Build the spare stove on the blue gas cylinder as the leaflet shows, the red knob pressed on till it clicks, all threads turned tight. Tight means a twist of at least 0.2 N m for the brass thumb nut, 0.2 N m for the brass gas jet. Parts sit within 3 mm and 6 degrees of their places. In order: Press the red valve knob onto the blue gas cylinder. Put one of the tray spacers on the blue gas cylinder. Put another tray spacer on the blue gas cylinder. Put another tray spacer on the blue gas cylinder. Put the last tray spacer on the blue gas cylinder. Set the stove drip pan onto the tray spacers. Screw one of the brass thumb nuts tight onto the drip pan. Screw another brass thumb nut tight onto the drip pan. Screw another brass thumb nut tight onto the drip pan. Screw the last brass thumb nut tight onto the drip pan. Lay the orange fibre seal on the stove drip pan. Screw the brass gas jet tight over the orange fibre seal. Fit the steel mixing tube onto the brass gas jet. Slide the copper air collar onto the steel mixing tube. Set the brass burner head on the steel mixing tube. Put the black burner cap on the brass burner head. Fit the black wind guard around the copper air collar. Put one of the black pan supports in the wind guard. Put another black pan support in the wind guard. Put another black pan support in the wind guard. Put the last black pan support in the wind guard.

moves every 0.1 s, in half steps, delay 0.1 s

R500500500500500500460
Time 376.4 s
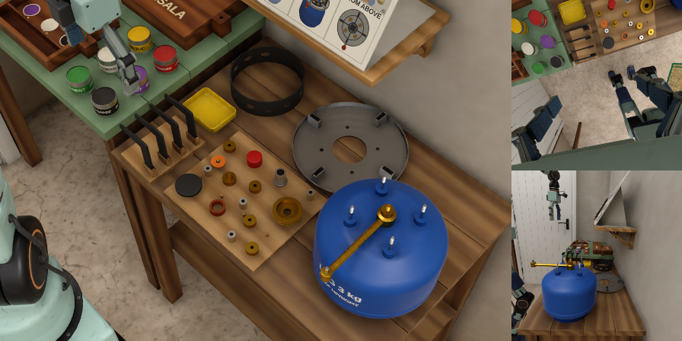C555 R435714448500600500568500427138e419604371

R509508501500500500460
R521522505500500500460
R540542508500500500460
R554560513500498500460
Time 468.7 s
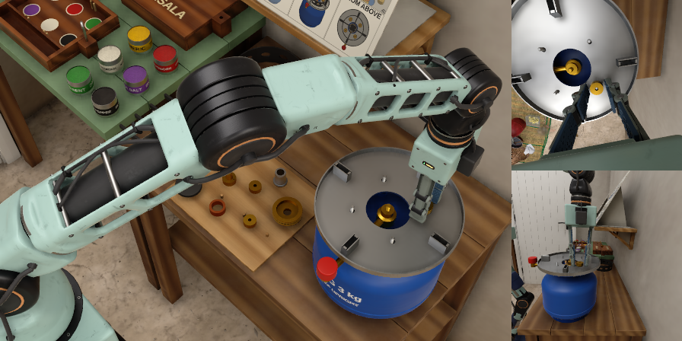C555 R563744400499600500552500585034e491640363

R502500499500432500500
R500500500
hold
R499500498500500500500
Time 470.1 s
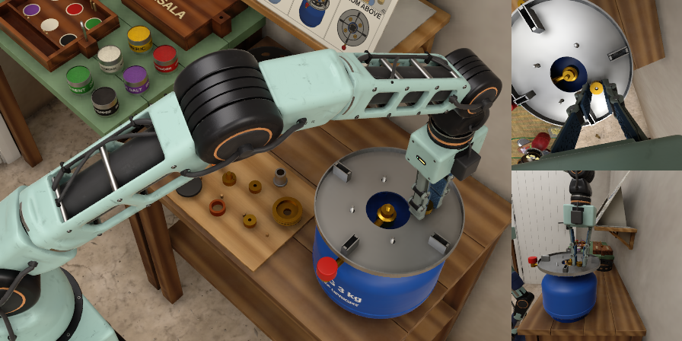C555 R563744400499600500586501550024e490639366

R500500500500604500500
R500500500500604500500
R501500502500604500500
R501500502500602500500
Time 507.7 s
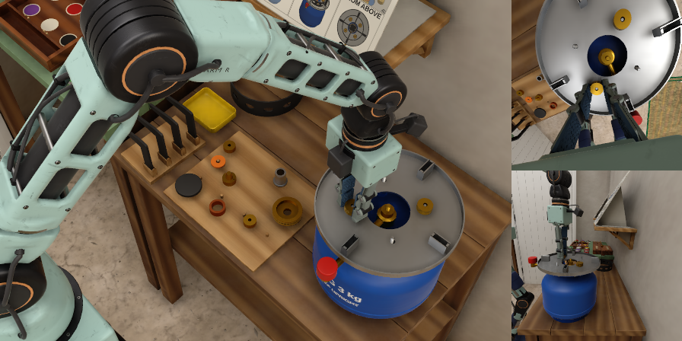C555 R534744400500600500539500408024e469620372

R500500500500600500500
R500500500500576500500
R500500500500548500500
R500500500500538500500
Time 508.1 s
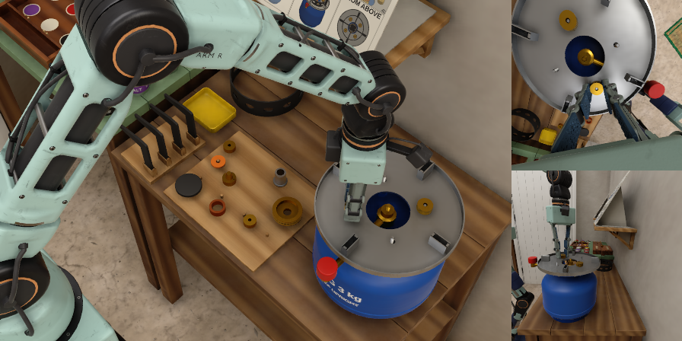C555 R534744400500600500483500402024e468621376

R500500500500538500500
R500500500500536500500
R500500500500536500500
R500500500501538502500
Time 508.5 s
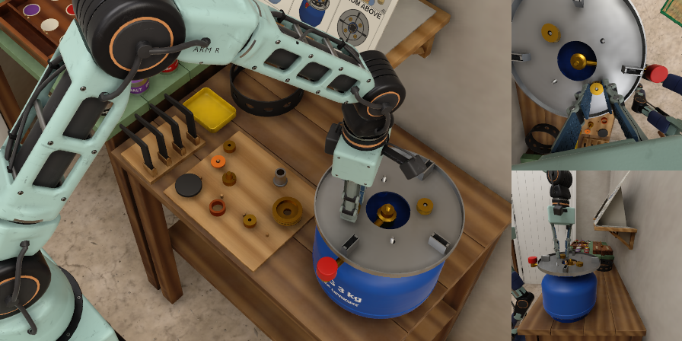C555 R534744400500600500459500409024e467621378

R500500500500536500500
R500500500500536500500
R500500500500536500500
R500500500500528500500
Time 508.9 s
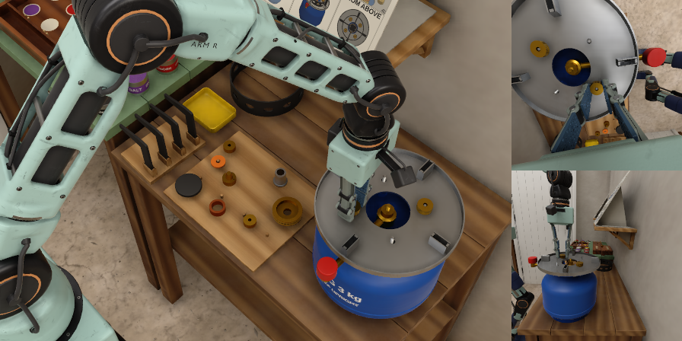C555 R534744400500600500436500423024e466621380

R500500500500518500500
R500500500500494500500
hold
R500500500500494500500
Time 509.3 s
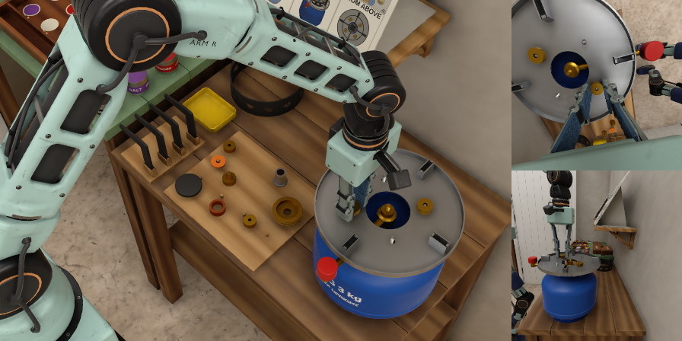C555 R534744400500600500432500427024e466621380

hold
hold
R500500500500516500500
R499500498500534500500
R499500498500542500500
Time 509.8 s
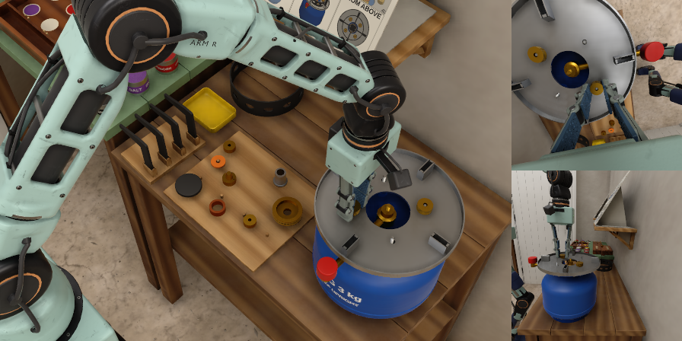C555 R534744400500600500429500429024e466621381

R499500498500540500500
R499500498498540501500
R500500500498540501500
R500500500500540500500
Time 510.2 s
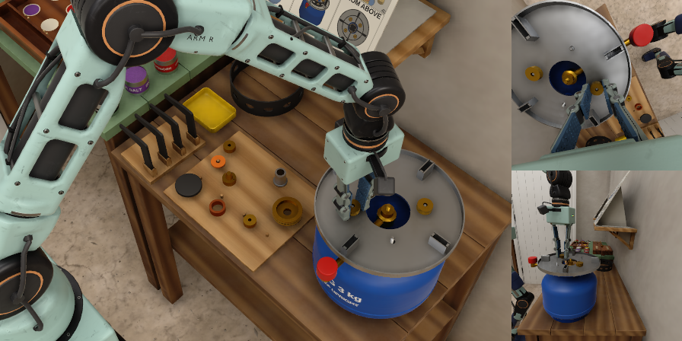C555 R534744400500600500410499457024e465622384

R500500500500538500511
R500500500500524500500
hold
hold
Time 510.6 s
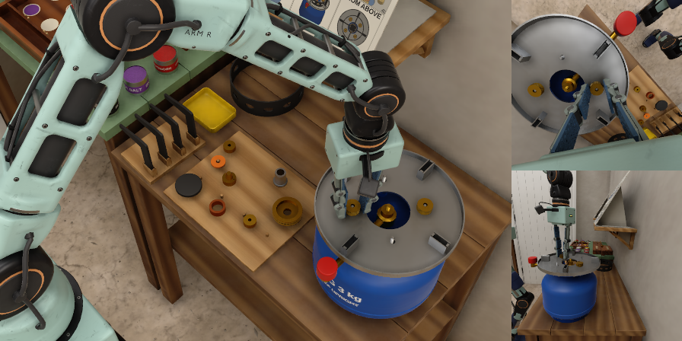C555 R534744400499600500403499477034e464622385

R500496500
R500478500
R496460501500498500500
R483456511500486500500
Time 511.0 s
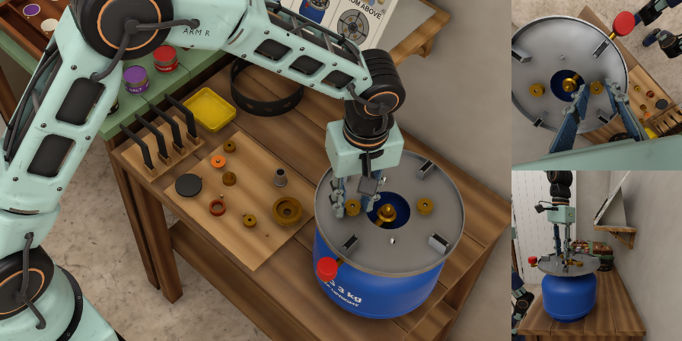C555 R534742400500600500403500478035e463621385

R468462523500470500500
R447478540500450500500
R430496557500434500503
R425514567498424501500
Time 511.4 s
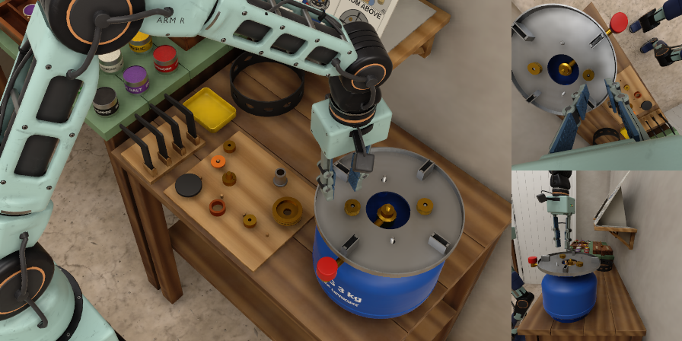C555 R528734405500600500410500457035e456616382

R429526572498422501500
R437538571501424502500
R442546573501422502500
R447554574500422500500
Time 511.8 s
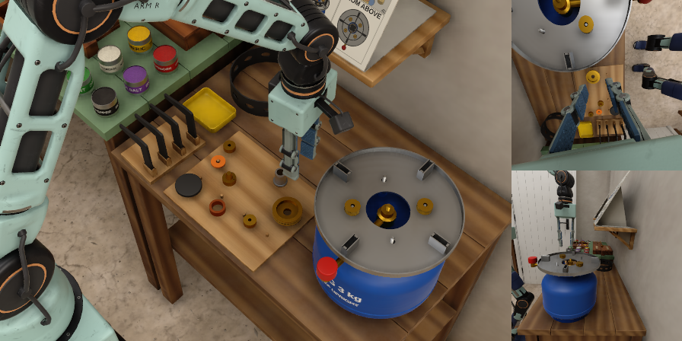C555 R511741422500600500455500411038e452616386

R452558572500424500500
R456562568501424502500
R458562570503424501500
R457564572502424499500
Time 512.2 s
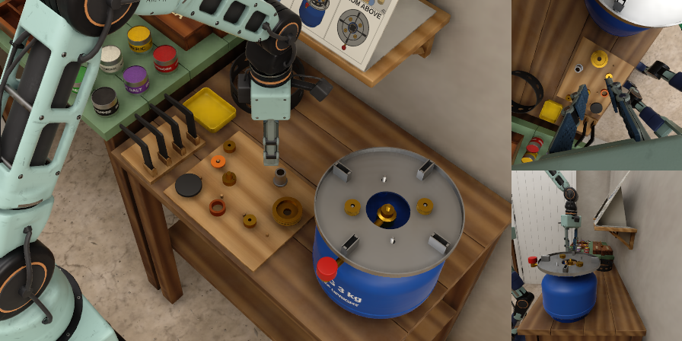C555 R501752436499600499506499400038e455621392

R457564572502424499500
R457562572500424500500
R458562570500422500500
R458562570503424501500
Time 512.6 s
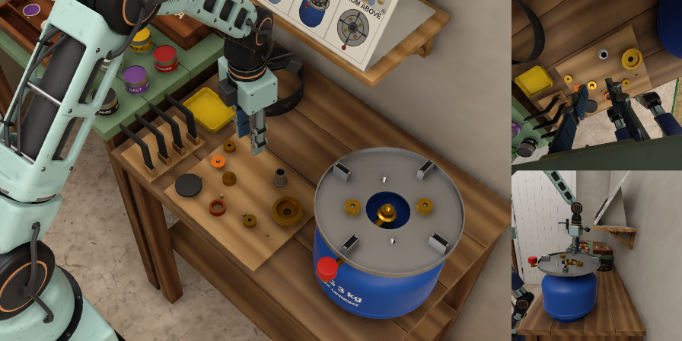C555 R492766452500600499560499420038e459631402

R457562568503426501500
R468556555502438499500
R474552544502452499500
R486540525502472499500
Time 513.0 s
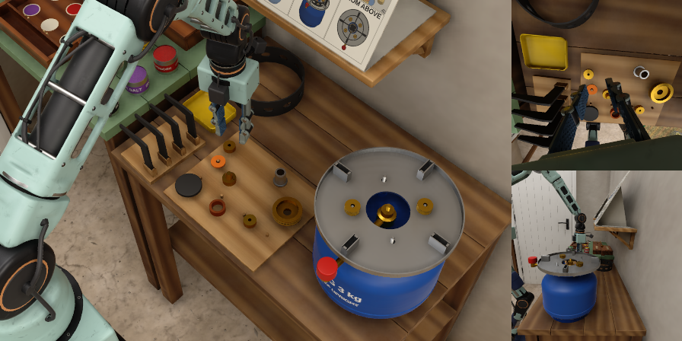C555 R483779466499600499593500462038e462643412

R495526508
R499514503
hold
hold
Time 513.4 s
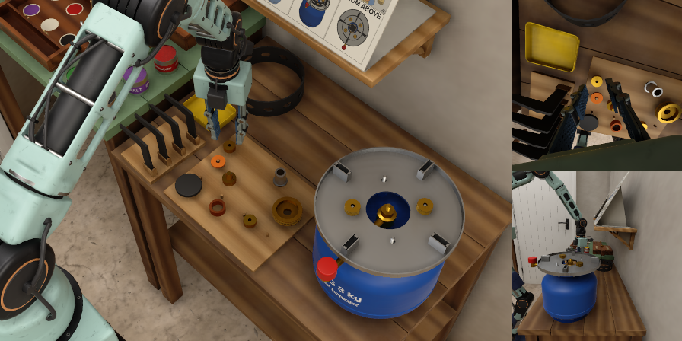C555 R481786469500600499597500474038e462649415

hold
R500512500
R500524500
R500532500
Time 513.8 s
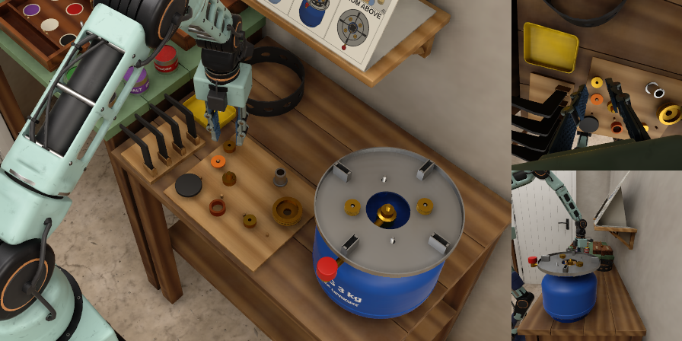C555 R481788469500600500597500474038e463649416

R502534499
R500528500
R500518500
hold
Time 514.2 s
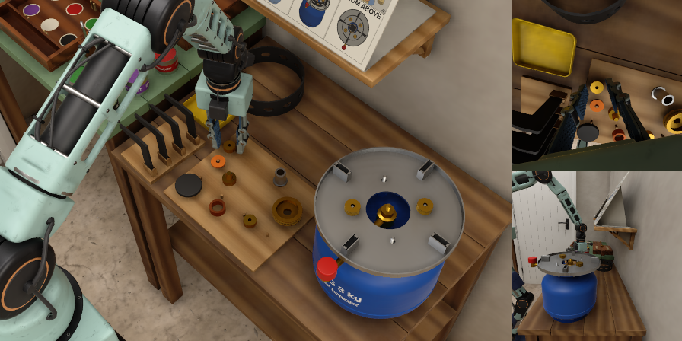C555 R481795469500600499597500474038e464655418

hold
hold
R500500500500500500462
hold
hold
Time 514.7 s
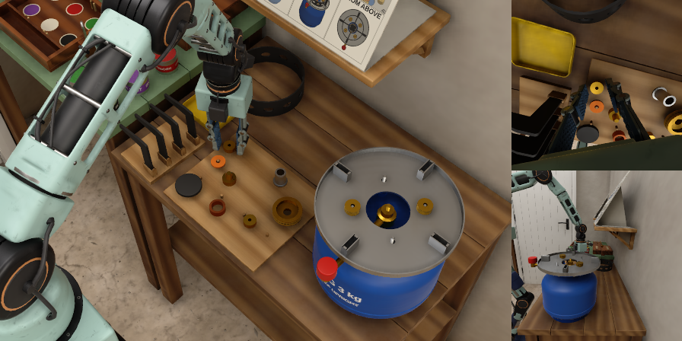C555 R481795469500600500597500474038e464655418

hold
hold
hold
hold
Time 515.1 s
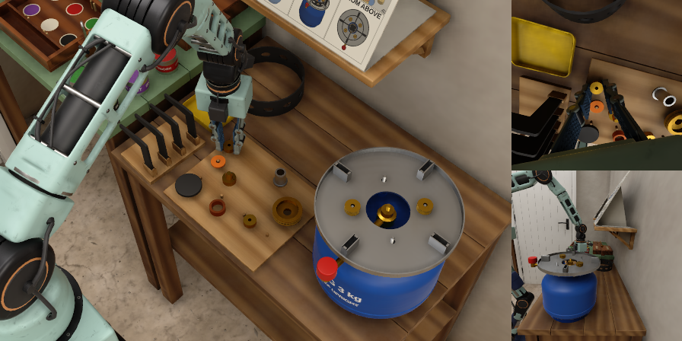C555 R481795469500600500597500474024e464655418

hold
R501478502
R502454499500498500500
R510434486500488500500
R521426471500476500500
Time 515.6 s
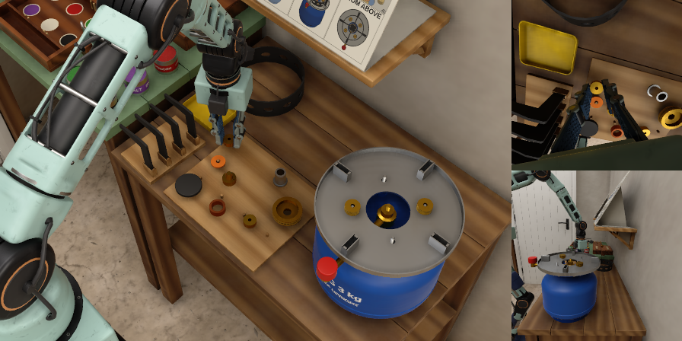C555 R482788469500600500597500476024e463651416

R536422454501460502500
R547426439499448503500
R553428432498440501500
R553428432498438501500
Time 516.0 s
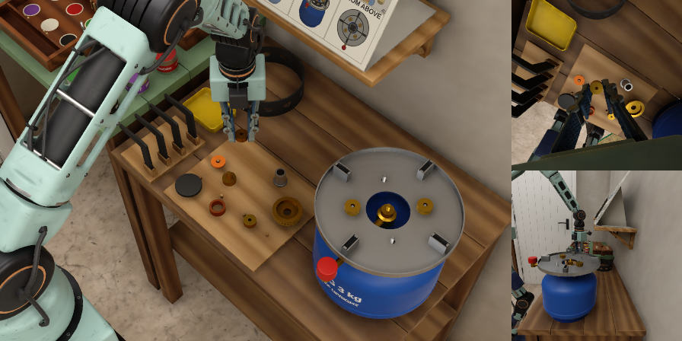C555 R490771458500600501600500508024e467639403

R550432436498440501500
R552430435498440501500e522466417
R552430433498440501500e517468416
R552430433498442501500
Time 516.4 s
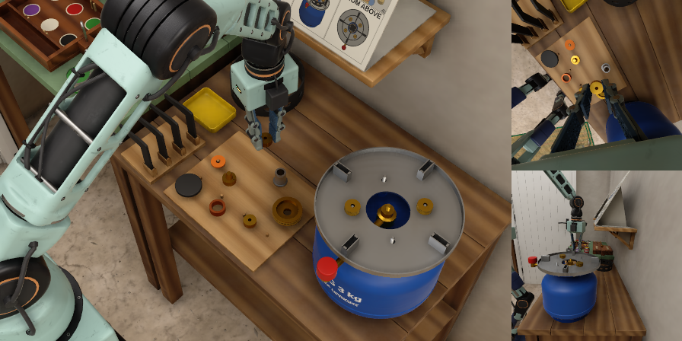C555 R501756444499600500586500552024e473629385

R556432434498440501500
R559434435500438500500
R564440439500440500500
R574444442498438501500
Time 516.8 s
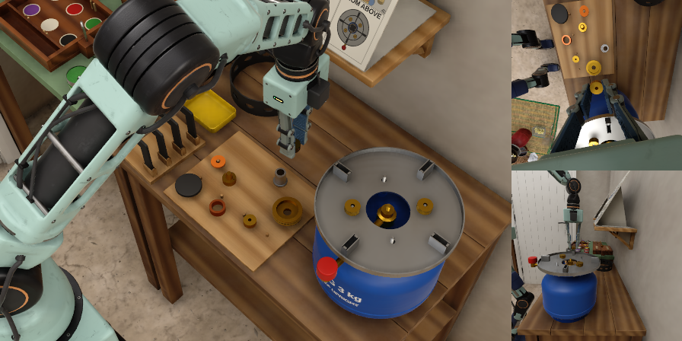C555 R516739428500600501549500587024e474623365

R583458449498440501500
R593470452500440500500
R598482460500440500500
R598494471499442498500
